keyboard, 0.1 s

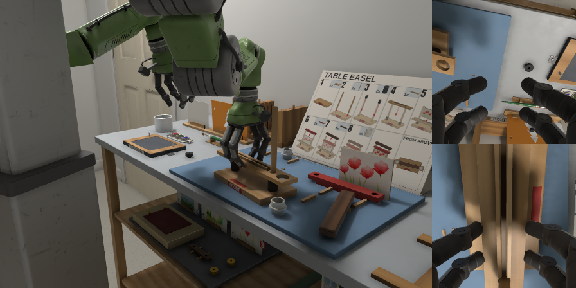R 72 302 875, 1 100 -2, -85 -1 -53, 43, tips 19 -29 146, 18 30 146, -18 29 146, -18 -30 146. L -106 170 1006, 24 94 25, -73 1 68, 36, tips 19 26 147, 18 -26 147, -18 -26 146, -18 26 147. Base. Camera 381, -1 29 96, 100 2 0

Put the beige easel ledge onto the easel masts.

R> z4 thumb 1 -3 0 index 0 4 0 middle 0 4 0 ring 0 -4 0
